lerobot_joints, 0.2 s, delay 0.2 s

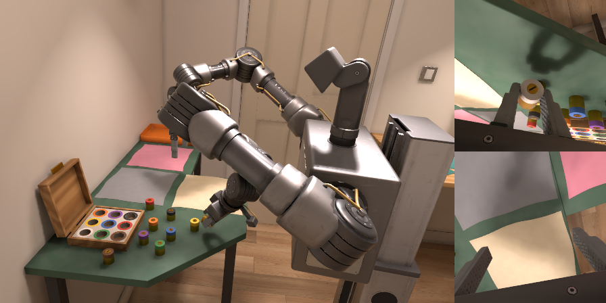R joints 126 29 -128 90 -72 31 145, 569 -304 150, 0 0 -100, 0 -100 0, 110. L joints 118 -12 -111 141 -68 -33 -147, 374 -21 53, 47 -31 -82, 49 87 -4, 28. Torso joints 598. Base. Camera 204 772 642, 15 -90 -40, -98 -19 7
{"right_j1.pos": 126.3, "right_j2.pos": 29.2, "right_j3.pos": -128.1, "right_j4.pos": 89.5, "right_j5.pos": -71.9, "right_j6.pos": 31.3, "right_j7.pos": 144.7, "right_grip.pos": 100, "left_j1.pos": 117.8, "left_j2.pos": -12.1, "left_j3.pos": -111.3, "left_j4.pos": 140.6, "left_j5.pos": -67.7, "left_j6.pos": -32.8, "left_j7.pos": -147.3, "left_grip.pos": 26, "t1.pos": 598.2, "forward.pos": 0.0, "left.pos": 0.0, "turn_left.pos": 0.0}

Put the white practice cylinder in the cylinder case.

{"right_j1.pos": 126.3, "right_j2.pos": 29.3, "right_j3.pos": -128.1, "right_j4.pos": 89.6, "right_j5.pos": -71.9, "right_j6.pos": 31.2, "right_j7.pos": 144.8, "right_grip.pos": 100, "left_j1.pos": 121.4, "left_j2.pos": -9.2, "left_j3.pos": -109.6, "left_j4.pos": 138.3, "left_j5.pos": -65.0, "left_j6.pos": -25.5, "left_j7.pos": -134.1, "left_grip.pos": 0, "t1.pos": 599.2, "forward.pos": 0.0, "left.pos": 0.0, "turn_left.pos": 0.0}
